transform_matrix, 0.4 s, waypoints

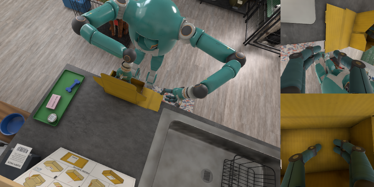R 530 -24 22, 40 -8 -91, 1 -100 9, 31, tips 0 -24 145, 12 24 146, -12 24 146. L 471 251 25, 0 -58 -81, 0 -81 58, 32, tips 0 25 146, 12 -24 146, -12 -24 147. Base. Camera 862 175 829, -39 -8 -92, -37 92 8
right matrix: 0.918 0.009 0.397 0.530 0.044 -0.996 -0.079 -0.024 0.394 0.090 -0.914 0.022; gripper: 0.031; thumb: 0.000 -0.024 0.145; index: 0.012 0.024 0.146; middle: -0.012 0.024 0.146
left matrix: 1.000 -0.002 0.004 0.471 0.001 -0.814 -0.581 0.251 0.004 0.581 -0.814 0.025; gripper: 0.032; thumb: 0.000 0.025 0.146; index: 0.012 -0.024 0.146; middle: -0.012 -0.024 0.147
base: 0.000 0.000 0.000

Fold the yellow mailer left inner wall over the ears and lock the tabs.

right matrix: 0.921 0.010 0.389 0.531 0.048 -0.995 -0.087 -0.025 0.386 0.099 -0.917 0.013; gripper: 0.042; thumb: 0.000 -0.034 0.148; middle: -0.012 0.029 0.148
left matrix: 1.000 0.008 0.006 0.474 0.010 -0.832 -0.555 0.212 0.001 0.555 -0.832 0.027; index: 0.012 -0.023 0.146
